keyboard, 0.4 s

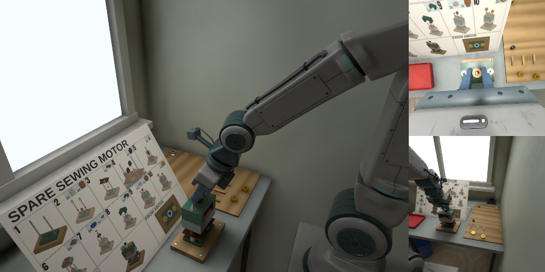R -7 468 539, -36 91 19, 46 0 89, 21. Base. Camera 626, 1 48 87, 100 -1 0

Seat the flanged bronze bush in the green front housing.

> x21
